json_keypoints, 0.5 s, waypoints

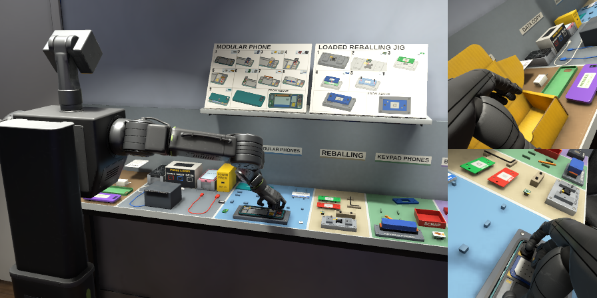R 499 -522 32, 38 10 -92, 4 -99 -9, 37, tips 13 5 95, 14 74 95, 5 37 62, -8 34 55, -18 33 50. L 384 422 171, 15 -30 -94, -81 51 -29, 81, tips 13 10 103, 18 -89 104, 3 -89 105, -11 -90 102, -24 -88 86. Base. Camera -952 -751 667, 93 27 -26, 28 -96 0
{"right": {"points": [453.7, -534.5, 142.1, 497.9, -493.8, 34.3, 500.2, -550.7, 29.0], "thumb": [12.8, 5.5, 94.9], "index": [13.6, 74.1, 95.0], "middle": [5.5, 36.5, 61.8], "ring": [-8.1, 33.8, 55.2], "little": [-18.1, 33.1, 49.6]}, "left": {"points": [366.7, 458.6, 283.9, 343.6, 447.7, 156.3, 425.3, 396.9, 185.5], "thumb": [12.6, 10.3, 103.3], "index": [17.7, -89.0, 104.3], "middle": [3.3, -89.5, 105.3], "ring": [-10.5, -90.1, 102.1], "little": [-23.6, -87.9, 85.7]}, "base": [0.0, 0.0, 0.000]}

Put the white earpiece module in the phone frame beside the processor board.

{"right": {"points": [436.4, -583.4, 172.0, 480.7, -552.9, 63.5, 482.0, -585.1, 59.8], "thumb": [14.6, 21.8, 90.2], "index": [14.4, 58.8, 91.4], "middle": [5.5, 36.3, 61.6], "little": [-17.7, 33.2, 48.9]}, "left": {"points": [367.2, 456.3, 284.0, 344.1, 445.9, 156.4, 425.9, 394.9, 185.4]}, "base": [0.1, -0.7, 0.000]}
